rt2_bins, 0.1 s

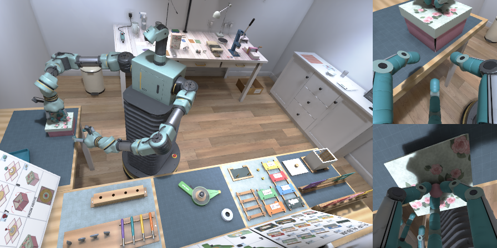R 468 -368 93, 2 -4 -100, -100 9 -2, 15, tips 0 -14 146, 15 9 146, -13 7 146. L 475 -211 46, -3 -91 -40, -87 -17 46, 56, tips 0 36 146, 31 -18 147, -31 -18 147. Base. Camera 895 471 987, -67 -17 -72, -43 88 19

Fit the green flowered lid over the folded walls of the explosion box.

0 128 128 128 128 128 128 254 128 128 128 128 128 128 128 128 128 128 128 128 128 128 128 155 128 128 128 128 128 128 128 128 128 128 128 128
